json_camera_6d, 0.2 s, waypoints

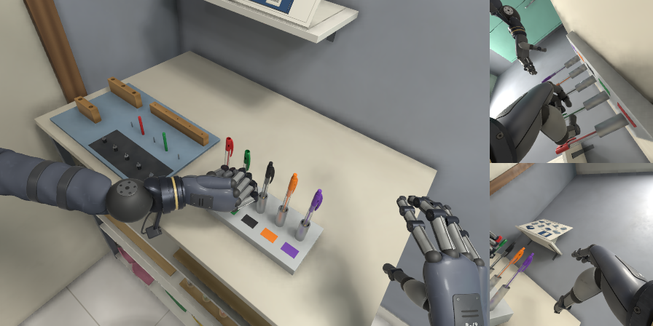R 227 112 432, -10 -37 93, 4 -93 -36, 96, tips 15 -12 123, 21 106 124, 4 106 125, -13 107 122, -28 104 102. L -1 24 593, 55 -50 68, -83 -45 34, 8, tips 17 -30 106, 18 -63 108, 6 -44 74, -9 -41 66, -21 -39 60. Base. Camera 553, 8 -68 -72
{"right": {"position": [0.227, 0.112, 0.432], "rotation": [-0.994, -0.003, -0.105, 0.041, -0.930, -0.365], "gripper": 0.096, "thumb": [0.015, -0.012, 0.123], "index": [0.021, 0.106, 0.124], "middle": [0.004, 0.106, 0.125], "ring": [-0.013, 0.107, 0.122], "little": [-0.028, 0.104, 0.102]}, "left": {"position": [-0.001, 0.024, 0.593], "rotation": [-0.136, 0.743, 0.655, -0.827, -0.449, 0.338], "gripper": 0.008, "thumb": [0.017, -0.030, 0.106], "index": [0.018, -0.063, 0.108], "middle": [0.006, -0.044, 0.074], "ring": [-0.009, -0.041, 0.066], "little": [-0.021, -0.039, 0.060]}, "base": [0.000, 0.000, 0.000]}

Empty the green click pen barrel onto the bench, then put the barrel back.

{"right": {"position": [0.227, 0.112, 0.432], "rotation": [-0.994, -0.003, -0.106, 0.041, -0.930, -0.365], "gripper": 0.096, "thumb": [0.015, -0.012, 0.123], "index": [0.021, 0.106, 0.124], "middle": [0.004, 0.106, 0.125], "ring": [-0.013, 0.107, 0.122], "little": [-0.028, 0.104, 0.102]}, "left": {"position": [0.005, 0.017, 0.600], "rotation": [-0.141, 0.744, 0.653, -0.825, -0.453, 0.338], "gripper": 0.008, "thumb": [0.017, -0.030, 0.106], "index": [0.018, -0.063, 0.108], "middle": [0.006, -0.044, 0.074], "ring": [-0.009, -0.041, 0.066], "little": [-0.021, -0.039, 0.060]}, "base": [0.000, 0.000, 0.000]}
